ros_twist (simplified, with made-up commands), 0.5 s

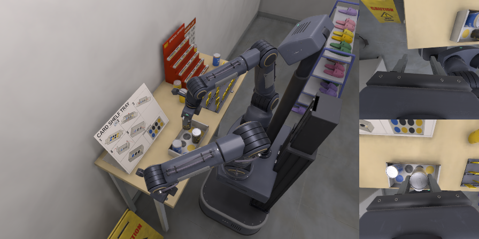R 346 143 977, 18 2 -98, 12 -99 0, 45. L 250 475 959, -1 -26 -97, -6 -96 26, 60. Base. Camera 35 755 1851, 31 -53 -79, -88 -48 -2

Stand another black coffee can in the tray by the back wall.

right_twist: {linear: {x: 0.001, y: -0.001, z: -0.135}, angular: {x: 0.00, y: 0.00, z: 0.00}}
right_gripper: {position: 0.035}
left_twist: {linear: {x: 0.000, y: 0.000, z: 0.000}, angular: {x: 0.00, y: 0.00, z: 0.00}}
left_gripper: {position: 0.060}
cmd_vel: {linear: {x: 0.000, y: 0.000}, angular: {z: 0.000}}
